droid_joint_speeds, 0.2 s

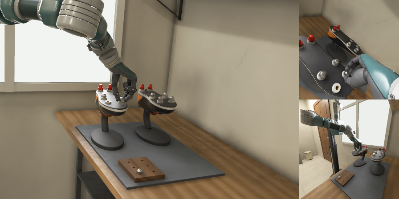R joints 101 81 -121 127 -138 59 -105, 458 -301 203, -1 1 -100, 98 -22 -1, 13, tips 15 33 124, 24 62 125, 7 61 125, -10 40 65, -21 39 59. Torso joints 752. Base. Camera -385 -1273 533, 69 68 -25, 72 -69 10

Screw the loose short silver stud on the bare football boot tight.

[-0.17, -0.60, 0.16, 0.01, 0.03, 1.35, 1.98, 1.00, 0.003, 0.007, -0.005, -0.003, -0.005, -0.001, 0.000, 0.000, 0.000, 0.000, 0.000, -0.007, 0.000, 0.000, -0.005, -0.005, 0.000, 0.000, 0.00]
